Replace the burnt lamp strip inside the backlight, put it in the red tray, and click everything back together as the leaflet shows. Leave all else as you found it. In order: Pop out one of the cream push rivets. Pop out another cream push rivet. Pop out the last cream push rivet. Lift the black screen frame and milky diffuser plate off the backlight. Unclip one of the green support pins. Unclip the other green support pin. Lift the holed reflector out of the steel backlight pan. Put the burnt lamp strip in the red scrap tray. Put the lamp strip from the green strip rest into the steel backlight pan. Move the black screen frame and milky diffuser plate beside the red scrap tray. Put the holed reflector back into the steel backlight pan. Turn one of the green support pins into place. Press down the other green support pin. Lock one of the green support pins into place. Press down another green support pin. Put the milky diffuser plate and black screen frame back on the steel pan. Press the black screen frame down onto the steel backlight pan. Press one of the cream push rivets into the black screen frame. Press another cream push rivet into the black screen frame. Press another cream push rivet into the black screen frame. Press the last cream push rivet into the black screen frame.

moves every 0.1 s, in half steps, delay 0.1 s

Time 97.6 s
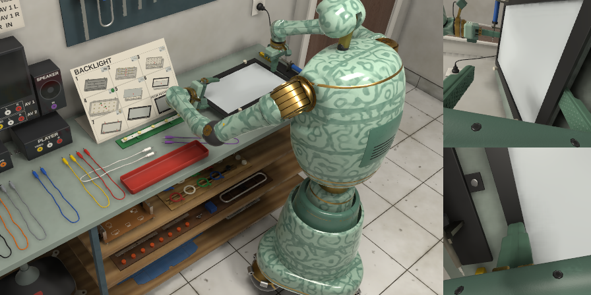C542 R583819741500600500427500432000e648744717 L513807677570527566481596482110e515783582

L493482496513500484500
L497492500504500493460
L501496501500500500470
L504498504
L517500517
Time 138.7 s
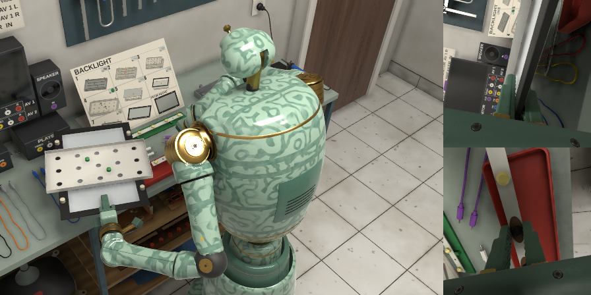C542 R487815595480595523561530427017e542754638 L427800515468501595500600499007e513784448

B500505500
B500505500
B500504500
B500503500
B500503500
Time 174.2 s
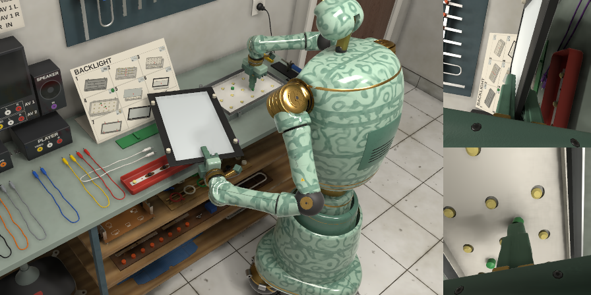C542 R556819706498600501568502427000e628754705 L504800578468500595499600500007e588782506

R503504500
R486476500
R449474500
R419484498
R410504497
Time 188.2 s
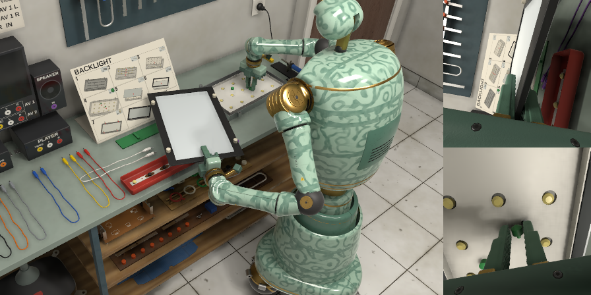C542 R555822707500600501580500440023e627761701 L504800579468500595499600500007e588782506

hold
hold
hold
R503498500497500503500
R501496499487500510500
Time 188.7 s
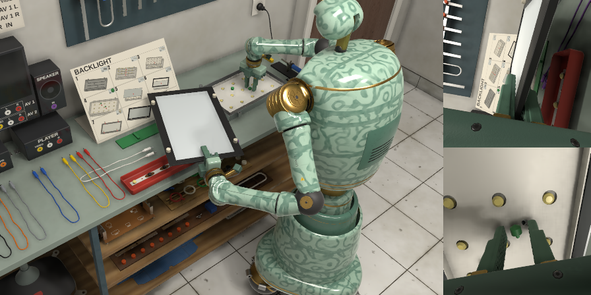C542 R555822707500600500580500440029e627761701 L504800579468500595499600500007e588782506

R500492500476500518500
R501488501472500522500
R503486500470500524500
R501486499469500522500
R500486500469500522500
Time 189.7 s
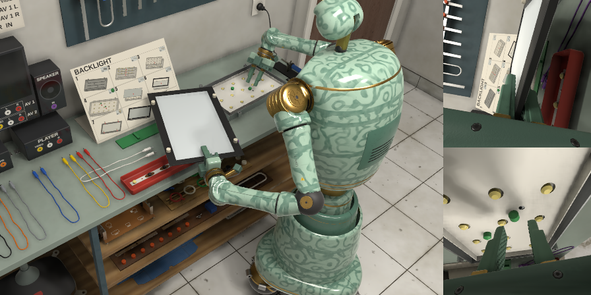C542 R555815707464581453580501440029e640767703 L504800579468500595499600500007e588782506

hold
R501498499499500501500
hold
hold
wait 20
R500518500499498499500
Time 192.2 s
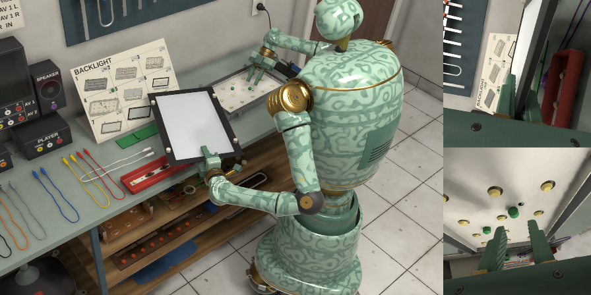C542 R555815708461576449580501440029e641769703 L504800579468500595499600500007e588782506

R497536500499496496500
R497534500
R500520500
R503510500
hold
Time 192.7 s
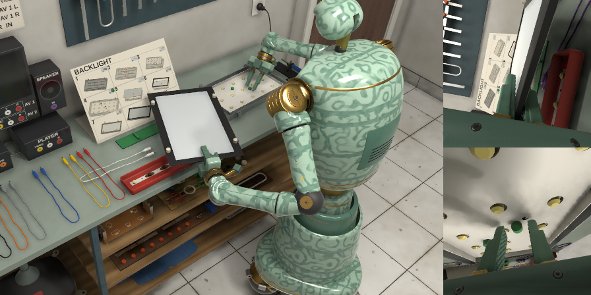C542 R554821708463577448581499441029e637770701 L504800579468500595499600500007e588782506

hold
R500498500500500500470
hold
hold
hold
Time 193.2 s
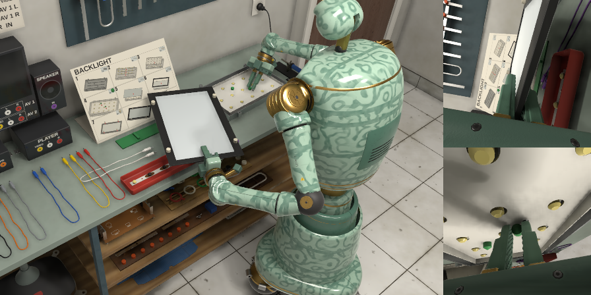C542 R554821708463577448581499441013e637770701 L504800579468500595499600500007e588782506

R501494499
R501474499
R500456500
R500466500
R501486499
hold
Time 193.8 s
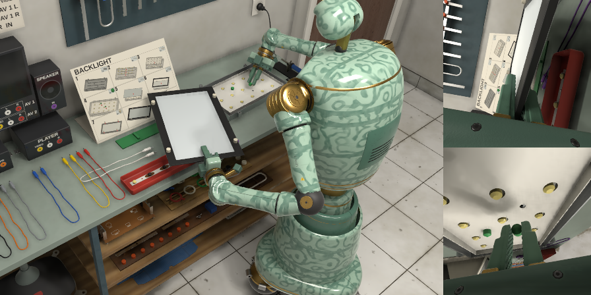C542 R554815708463577448581499441013e639768703 L504800579468500595499600500007e588782506

hold
hold
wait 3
R501502499514498494500
R501504499528496486500
R503504497534494480500
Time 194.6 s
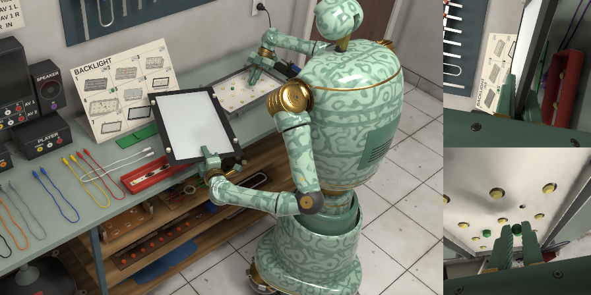C542 R555816708466581452582501442013e639768703 L504800579468500595499600500007e588782506

R503506497534494480500
R503506497535494482500
R503504497535496482500
R504502499534496480500
R504502499534494480500e477478503
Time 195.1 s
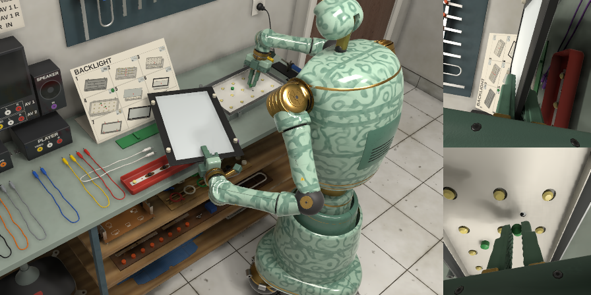C542 R555817707483596480584504447013e636764704 L504800579468500595499600500007e588782506

R503500497534494480500
R504500499534494480500
R504500499533494482500
R501500499534494483500
R501500499535496482500
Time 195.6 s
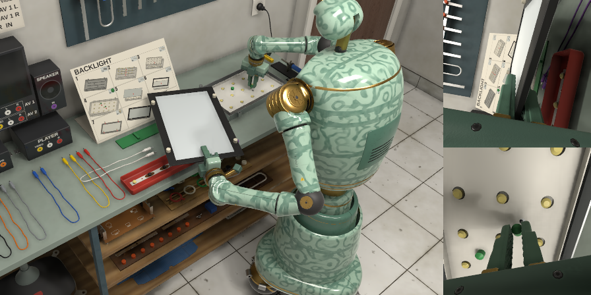C542 R556818707500600510588505453013e629759703 L504800579468500595499600500007e588782506

R503498500534496480500
R503496497534494480500
R503496497534494480500
R503496497534494480500
R503496497534496480500
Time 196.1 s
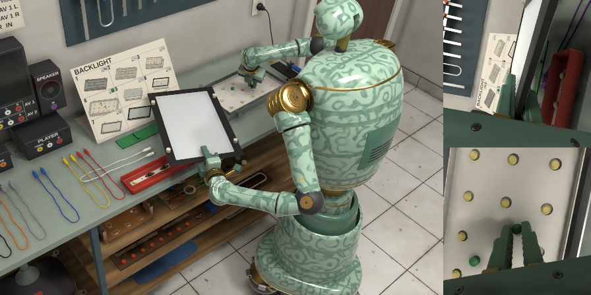C542 R557818707515590541591503459013e620757699 L504800579468500595499600500007e588782506

R501494499535496482500
R500494497534494483500
R501494496533494482500
R501494496531496483500
R500494497520498489500
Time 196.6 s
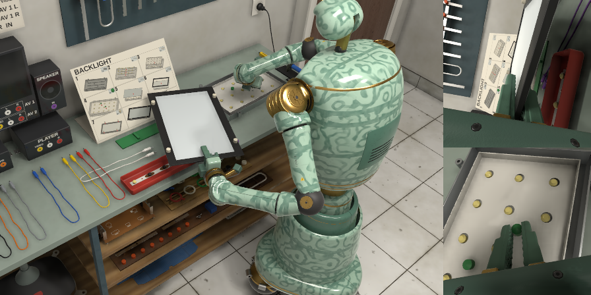C542 R557816706526570567593500464013e610757691 L504800579468500595499600500007e588782506

R500498497507498496500
hold
hold
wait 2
R503498500
hold
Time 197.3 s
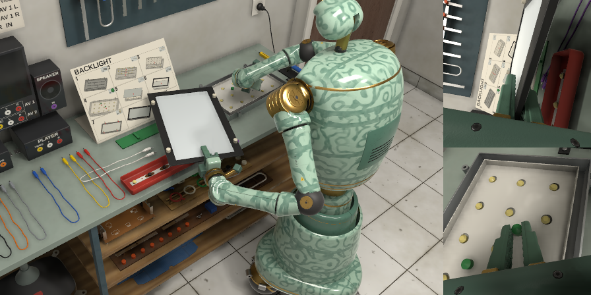C542 R557816706527565571594499465013e607757688 L504800579468500595499600500007e588782506

hold
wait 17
R504508501
R506518503
R506514503
R501504501
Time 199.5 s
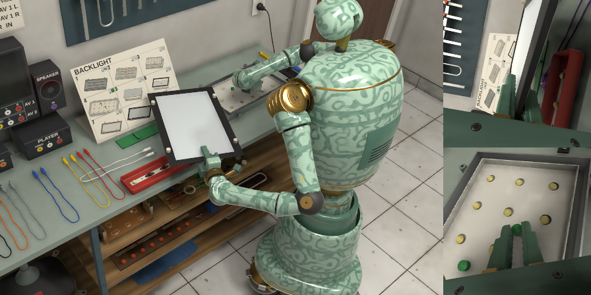C542 R557818706528565571593499464013e608758688 L504800579468500595499600500007e588782506

R501502499
R501506499
R500506500
R500506500
R501506499
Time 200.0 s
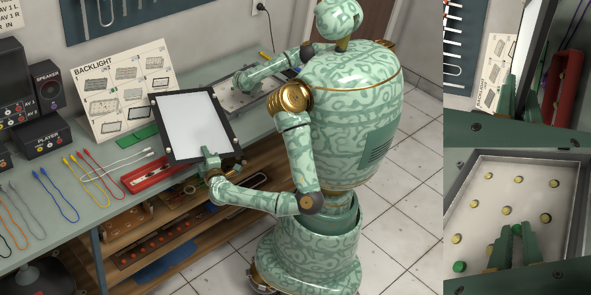C542 R558820707527565571593499465013e608759687 L504800579468500595499600500007e588782506

R501506499
R500504500
hold
R503502500
hold
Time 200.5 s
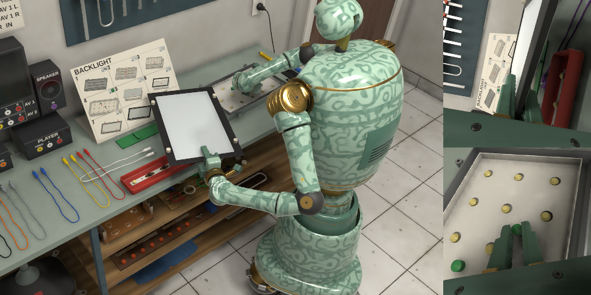C542 R557821707527565571594500465013e607760687 L504800579468500595499600500007e588782506

hold
hold
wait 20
R503498500501502499515
hold
R501498499500500500500
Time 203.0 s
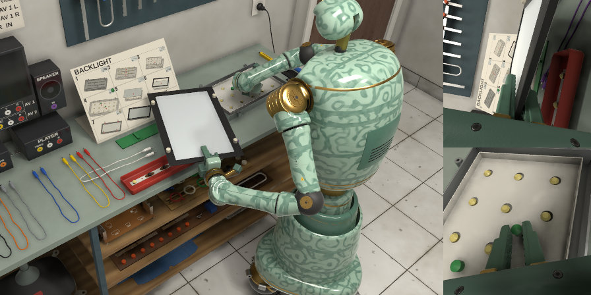C542 R558821707528564571593499464029e608760687 L504800579468500595499600500007e588782506

R503484500493504504500
R503466503486508511500
R504466504479514515500
R507482504473516518492
R507494504470518518500
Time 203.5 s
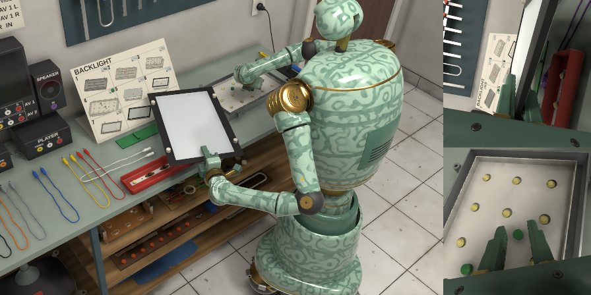C542 R558816707527572564591502459028e610756692 L504800579468500595499600500007e588782506

R507496504470518521500
R506496506470518521500
R506498506472518520500
R504498504472518520500
R506496503470516521500
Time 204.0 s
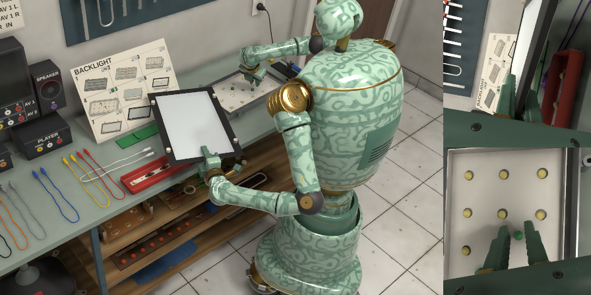C542 R559815708520590538583505444020e619755699 L504800579468500595499600500007e588782506

R506496503470516521500
R503496503472518520500
R501494504472518520500
R503494503470518521500
R503496503479512515500
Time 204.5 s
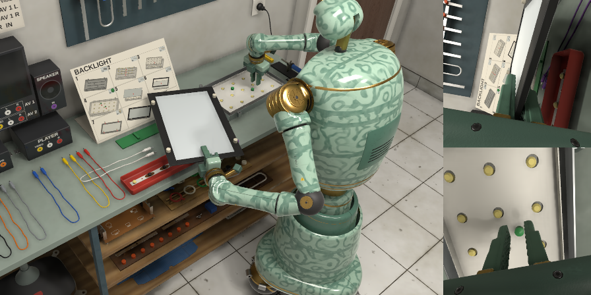C542 R560814709507599510572502430020e629756704 L504800579468500595499600500007e588782506

hold
hold
R501498499
hold
hold
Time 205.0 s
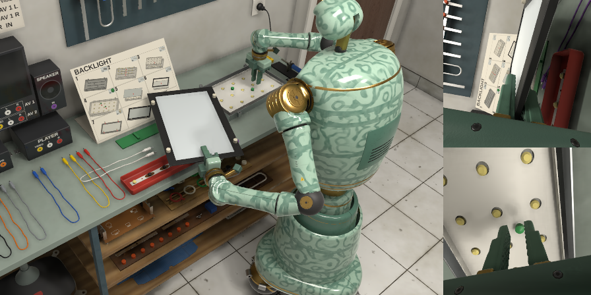C542 R560814709500600500568500427020e633758706 L504800579468500595499600500007e588782506

hold
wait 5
R489514489500500500480
R479530479
R485530482
R496520493
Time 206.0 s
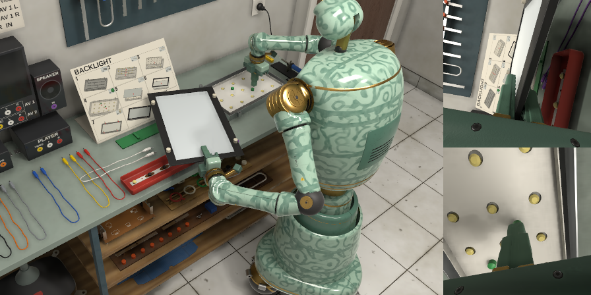C542 R557818707501600500568500427000e630759704 L504800579468500595499600500007e588782506

R501516499
R501516501
R500520500
R501526499
hold
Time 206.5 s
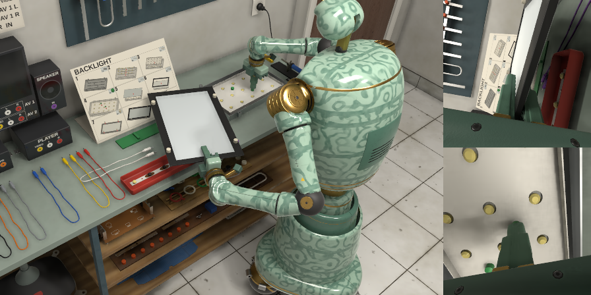C542 R557820706500600500568500427000e629761703 L504800578468500595499600500007e588782506

hold
hold
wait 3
R500526500
hold
hold
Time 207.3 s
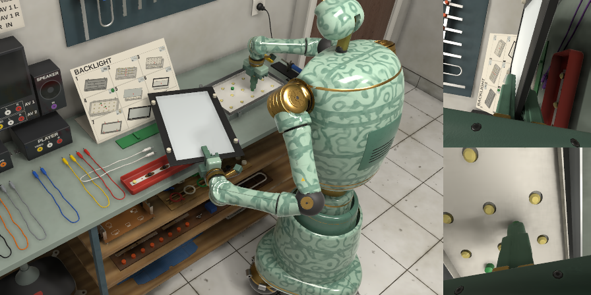C542 R557820706500600501568501427000e629761703 L504800578468500595499600500007e588782506

hold
hold
hold
hold
hold
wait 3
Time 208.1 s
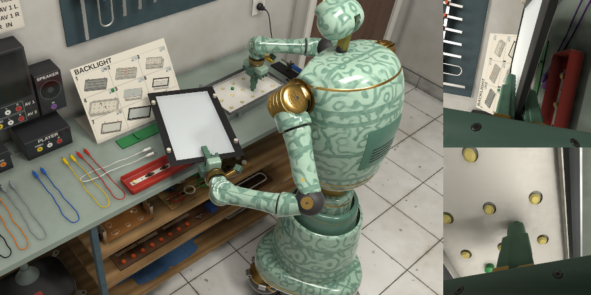C542 R557820706500600501568500427000e629761703 L504800578468500595499600500007e588782506

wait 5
R500506500
R500490500500500500530
R500488500
R501490499
hold
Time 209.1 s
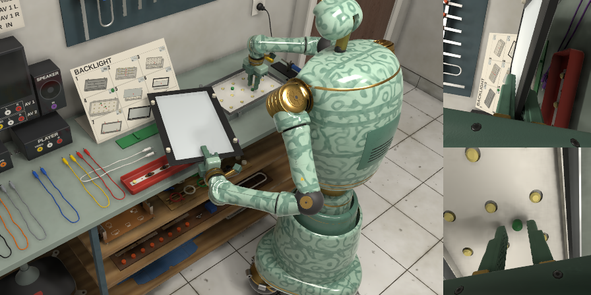C542 R557819707500600501568500427030e629760703 L504800579468500595499600500007e588782506

R500502500
R500514500
R501524499
R501520499
hold
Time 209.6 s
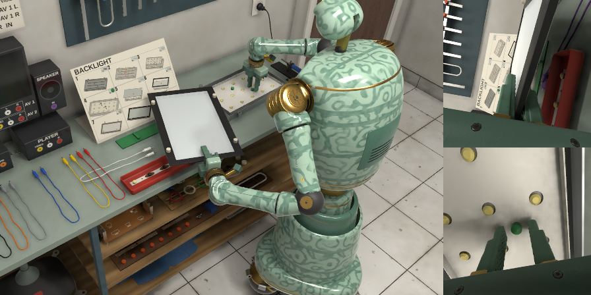C542 R557822706500600500568500427030e629761702 L504800579468500595499600500007e588782506

hold
R501498499500500500470
R503496500
R501494501
hold
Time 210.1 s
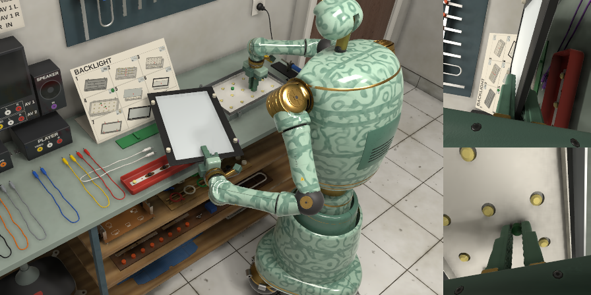C542 R557822706500600500568500427014e629762702 L504800579468500595499600500007e588782506

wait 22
R501498499
R501500499500500500516
hold
hold
hold
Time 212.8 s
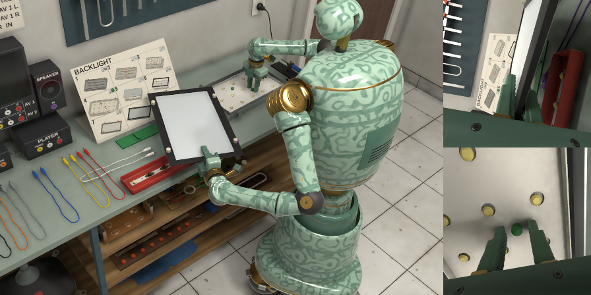C542 R557822706500600500568500427029e629762702 L504800579468500595499600500007e588782506

R499496501
R483480500
R460462500
R438470500
R421490499
R418504499
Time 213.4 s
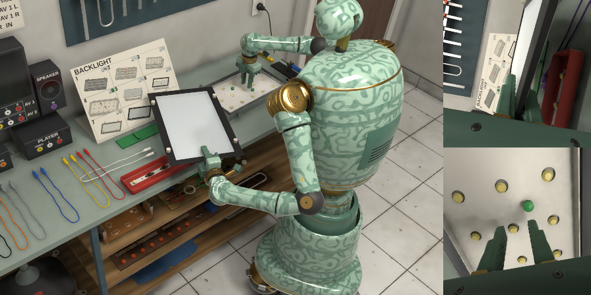C542 R547817707501600500568500427029e621758699 L504800579468500595499600500007e588782506

R425510498
R456520498
R483528500
R497522503
hold
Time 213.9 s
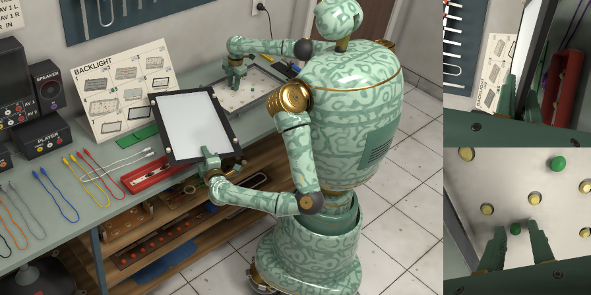C542 R535822707501600500568499427029e602754684 L504800579468500595499600500007e588782506

hold
hold
hold
R501498499500500500470
R501498499
hold
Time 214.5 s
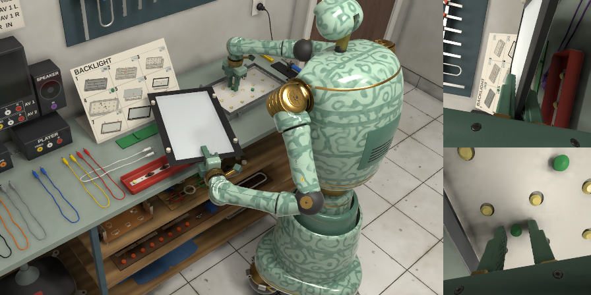C542 R535823707500600500568500427022e602754684 L504800579468500595499600500007e588782506

hold
hold
R500496500
R500492500
hold
hold
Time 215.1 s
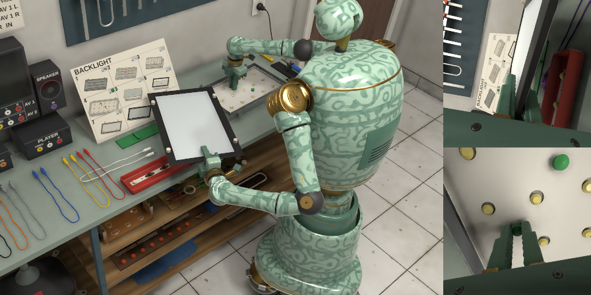C542 R535822707500600500568500427013e602754684 L504800579468500595499600500007e588782506

hold
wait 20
R503488500
R503478500
R501482501
hold
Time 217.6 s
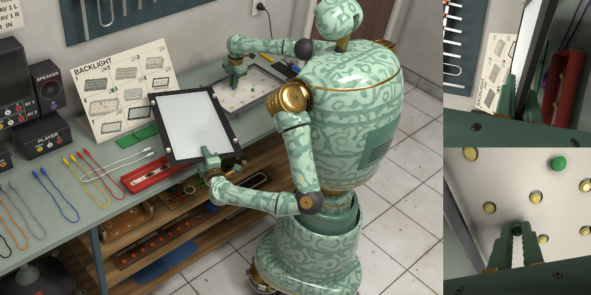C542 R535820707500600500568500427013e603754685 L504800579468500595499600500007e588782506

R500504497
R500512497
R501514499
R500510500
R500508500
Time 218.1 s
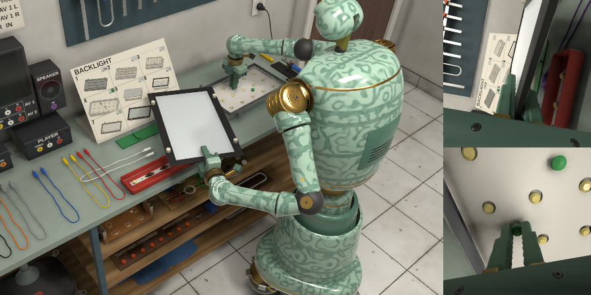C542 R535821707500600500568500427013e603754684 L504800579468500595499600500007e588782506

R501506501
R501504499
hold
hold
hold
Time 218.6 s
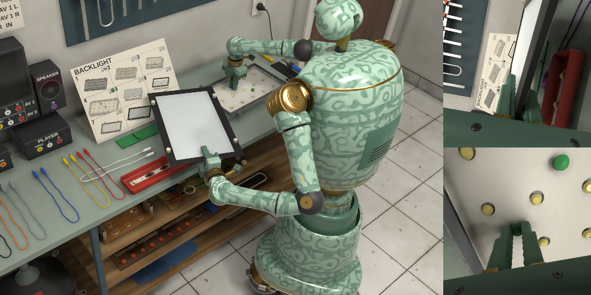C542 R535822707500600500568500427013e602754684 L504800579468500595499600500007e588782506

R500502500500500500512
hold
hold
hold
R503494500
R503478500
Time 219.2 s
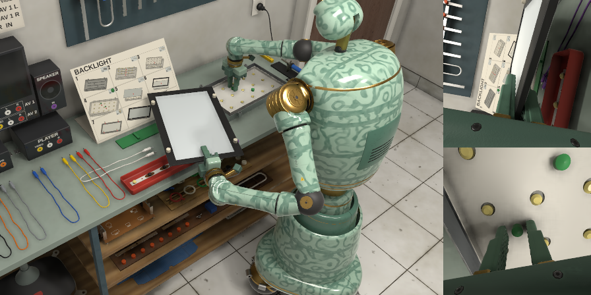C542 R535823707500600500568500427025e602754683 L504800579468500595499600500007e588782506

R501466499
R500474500
R500492500500500500474
R501508499
R501516499
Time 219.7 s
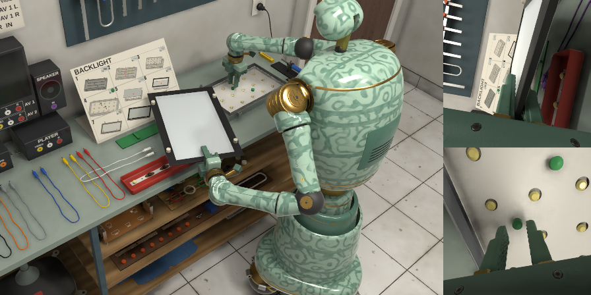C542 R535818707500600500568500427014e603753686 L504800579468500595499600500007e588782506

R501520499
R500520500
R503526500
R503530500
R503532500
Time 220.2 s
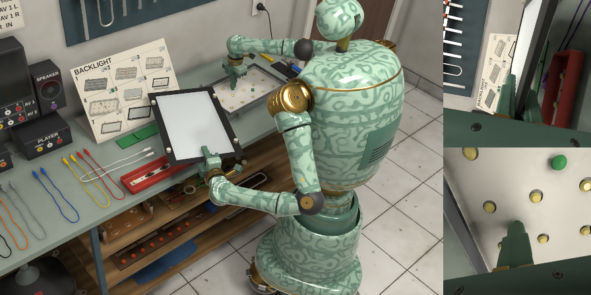C542 R535820707500600501568501427000e602754684 L504800578468500595499600500007e588782506

hold
hold
R503510500
R503492500497500500530
R501488499
